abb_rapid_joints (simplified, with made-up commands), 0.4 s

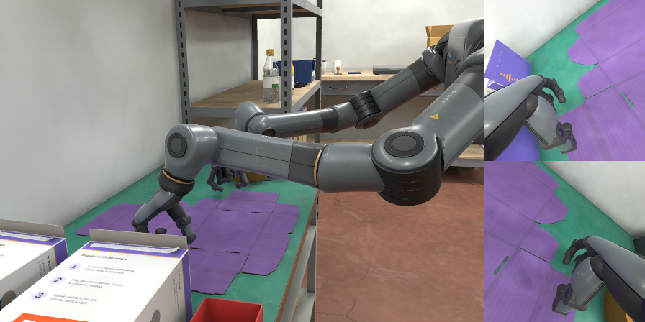R joints 50 19 -48 68 28 -76 55, 679 -61 784, -21 2 -98, 97 -12 -21, 24, tips 17 18 107, 26 74 109, 6 44 75, -13 40 67. L joints 34 51 -29 79 47 -70 30, 658 384 816, -20 -4 -98, -96 -16 21, 23, tips 17 -19 107, 26 -73 109, 6 -44 75, -13 -40 67. Torso joints 609. Base. Camera 290 1070 1199, 29 -92 -27, -96 -29 -3
T_ROB_R: MoveAbsJ [50.1,18.5,-48.2,67.7,28.5,-75.8,54.8], v10, fine, tool0;
T_ROB_R: g_MoveTo 23.8;
T_ROB_R: Set_thumb [16.9,18.4,107.0];
T_ROB_R: Set_index [26.4,73.5,108.6];
T_ROB_R: Set_middle [5.6,43.9,74.9];
T_ROB_R: Set_ring [-13.1,40.2,66.6];
T_ROB_L: MoveAbsJ [34.3,50.8,-29.2,79.1,47.5,-70.2,30.2], v10, fine, tool0;
T_ROB_L: g_MoveTo 23.5;
T_ROB_L: Set_thumb [17.5,-18.7,107.3];
T_ROB_L: Set_index [26.4,-73.5,108.8];
T_ROB_L: Set_middle [5.6,-43.8,75.2];
T_ROB_L: Set_ring [-13.1,-40.2,67.1];
Set_torso [609.2];
Set_base [0.0,0.0,0.0];

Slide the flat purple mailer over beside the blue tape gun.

T_ROB_R: MoveAbsJ [50.1,18.5,-48.5,67.5,28.1,-75.5,54.9], v10, fine, tool0;
T_ROB_R: g_MoveTo 23.9;
T_ROB_R: Set_thumb [17.5,18.7,106.8];
T_ROB_R: Set_index [26.5,73.3,108.8];
T_ROB_R: Set_middle [5.6,44.5,74.9];
T_ROB_R: Set_ring [-13.1,39.5,66.7];
T_ROB_L: MoveAbsJ [36.0,47.1,-31.5,71.8,45.8,-65.4,28.6], v100, fine, tool0;
T_ROB_L: g_MoveTo 23.4;
T_ROB_L: Set_thumb [17.4,-18.6,107.3];
T_ROB_L: Set_index [26.2,-73.8,108.8];
T_ROB_L: Set_middle [5.6,-43.8,75.9];
T_ROB_L: Set_ring [-13.1,-39.6,66.7];
Set_base [0.1,0.0,0.0];
